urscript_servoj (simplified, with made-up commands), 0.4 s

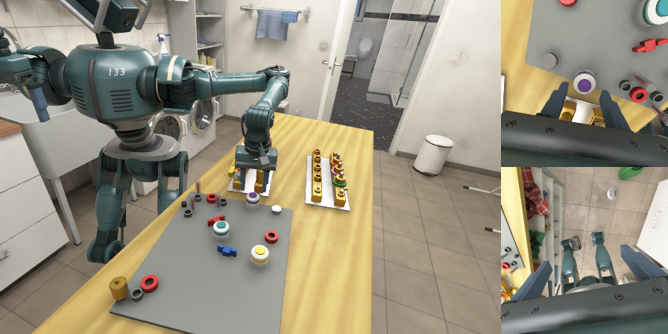R joints 122 27 -87 107 -57 98 -98, 347 -63 1152, 0 0 -100, 0 -100 0, 110. L joints 78 110 -83 123 -89 85 13, 260 477 942, -1 0 -100, 0 -100 0, 51. Torso joints 382. Base. Camera 871 473 1383, -85 -1 -52, -5 100 6
right: servoj([2.1328, 0.4776, -1.5265, 1.8623, -1.0017, 1.7046, -1.7055])
right: rq_move(0)
left: servoj([1.3681, 1.9146, -1.4432, 2.1470, -1.5472, 1.4869, 0.2314])
left: rq_move(137)
set_torso([0.382])
set_base([0.000, 0.000, 0.0000])

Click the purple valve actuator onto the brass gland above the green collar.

left: servoj([1.3620, 1.9161, -1.4539, 2.1473, -1.5537, 1.4674, 0.2350])
set_base([0.000, 0.000, 0.0002])
